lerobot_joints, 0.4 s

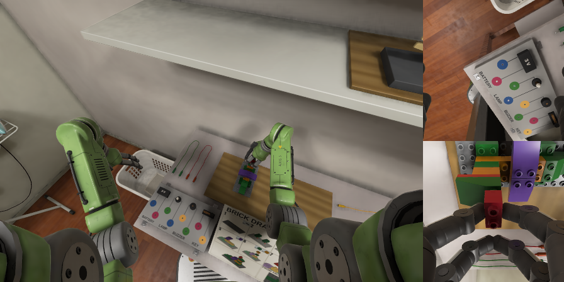R joints 13 -3 36 69 156 121 -26, 520 -219 146, 12 28 -95, -91 42 1, 9, tips 19 -12 145, 18 13 146, -18 4 146, -18 -5 146. L joints 23 -33 86 62 115 154 -146, 410 337 283, 0 0 -100, 54 -84 0, 126, tips 18 74 147, 18 -74 147, -18 -74 147, -18 74 147. Torso joints 823. Base. Camera 106 -4 900, 58 -3 -81, -5 -100 0
{"right_j1.pos": 12.7, "right_j2.pos": -3.2, "right_j3.pos": 35.6, "right_j4.pos": 69.4, "right_j5.pos": 156.2, "right_j6.pos": 121.0, "right_j7.pos": -26.1, "right_grip.pos": 7, "right_thumb_x.pos": 18.9, "right_thumb_y.pos": -11.9, "right_thumb_z.pos": 145.4, "right_index_x.pos": 18.4, "right_index_y.pos": 12.7, "right_index_z.pos": 145.6, "right_middle_x.pos": -18.4, "right_middle_y.pos": 4.0, "right_middle_z.pos": 146.0, "right_ring_x.pos": -18.4, "right_ring_y.pos": -5.0, "right_ring_z.pos": 145.9, "left_j1.pos": 23.2, "left_j2.pos": -32.8, "left_j3.pos": 86.3, "left_j4.pos": 61.8, "left_j5.pos": 114.5, "left_j6.pos": 154.5, "left_j7.pos": -146.3, "left_grip.pos": 100, "left_thumb_x.pos": 18.4, "left_thumb_y.pos": 74.0, "left_thumb_z.pos": 146.6, "left_index_x.pos": 18.4, "left_index_y.pos": -74.1, "left_index_z.pos": 146.5, "left_middle_x.pos": -18.4, "left_middle_y.pos": -74.1, "left_middle_z.pos": 146.5, "left_ring_x.pos": -18.4, "left_ring_y.pos": 74.1, "left_ring_z.pos": 146.5, "t1.pos": 823.4, "forward.pos": 0.0, "left.pos": 0.0, "turn_left.pos": 0.0}

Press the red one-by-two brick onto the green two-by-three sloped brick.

{"right_j1.pos": 12.8, "right_j2.pos": -2.9, "right_j3.pos": 34.3, "right_j4.pos": 69.0, "right_j5.pos": 157.4, "right_j6.pos": 118.7, "right_j7.pos": -25.2, "right_grip.pos": 0, "right_thumb_x.pos": 18.7, "right_thumb_y.pos": 16.3, "right_thumb_z.pos": 128.0, "right_index_x.pos": 18.4, "right_index_y.pos": -28.3, "right_index_z.pos": 117.7, "right_middle_x.pos": -18.4, "right_middle_y.pos": -37.6, "right_middle_z.pos": 113.1, "right_ring_x.pos": -18.4, "right_ring_y.pos": 35.5, "right_ring_z.pos": 114.0, "left_j1.pos": 23.1, "left_j2.pos": -32.7, "left_j3.pos": 86.2, "left_j4.pos": 61.7, "left_j5.pos": 114.5, "left_j6.pos": 154.5, "left_j7.pos": -146.3, "left_grip.pos": 100, "left_thumb_x.pos": 18.4, "left_thumb_y.pos": 74.0, "left_thumb_z.pos": 146.6, "left_index_x.pos": 18.4, "left_index_y.pos": -74.1, "left_index_z.pos": 146.5, "left_middle_x.pos": -18.4, "left_middle_y.pos": -74.1, "left_middle_z.pos": 146.5, "left_ring_x.pos": -18.4, "left_ring_y.pos": 74.1, "left_ring_z.pos": 146.5, "t1.pos": 823.4, "forward.pos": 0.0, "left.pos": 0.0, "turn_left.pos": 0.0}
